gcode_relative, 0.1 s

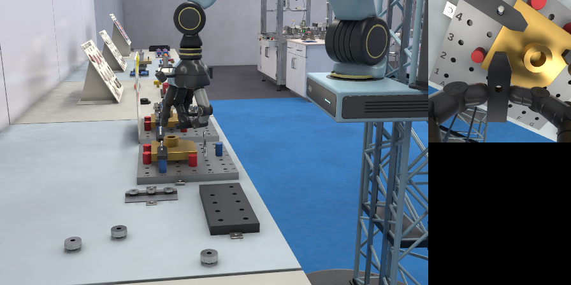R 534 126 119, 1 1 -100, 53 -85 0, 21, tips 0 -25 157, 30 95 176, 0 19 160, -30 100 175. Base. Camera 521 1415 427, -4 -96 -27, -100 4 -1

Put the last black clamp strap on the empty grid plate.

G91 G1 X-12.0 Y-10.5 Z-0.8 A0.0 B0.0 C-7.3 S5.7
